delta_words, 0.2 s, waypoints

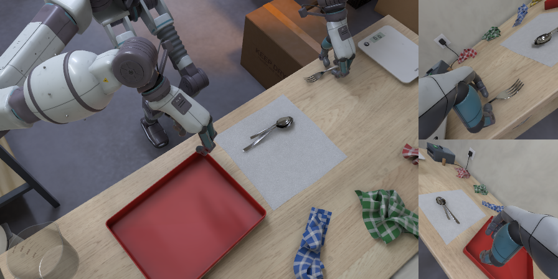R -42 785 461, 0 100 0, 82 0 -57, 44, tips 22 26 153, 30 90 155, 6 90 154. L 402 929 806, 0 100 0, -50 0 87, 8, tips 24 -38 134, 26 -78 136, 8 -54 92. Base. Camera 1790, 0 87 50, 100 0 0

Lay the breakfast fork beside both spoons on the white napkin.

R right 0 open 1t500500500i500499500m500500500 L down 5 open 1t500500500i500500500m500500500 B500500500
